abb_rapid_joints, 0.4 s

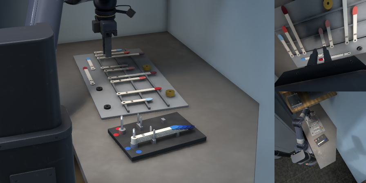R joints 38 38 61 0 81 53, 476 -323 847, -1 0 -100, -100 1 1, 21. Torso joints 293. Base. Camera -954 25 1402, 86 -27 -43, -31 -95 -1
MoveAbsJ [37.8,37.9,61.3,-0.2,81.0,52.9], vmax, fine, tool0;
g_MoveTo 20.9;
Set_torso [292.8];
Set_base [0.0,0.0,0.0];

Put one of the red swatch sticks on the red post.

MoveAbsJ [34.4,47.9,45.9,-0.1,86.5,57.2], vmax, fine, tool0;
Set_base [0.1,0.0,0.0];
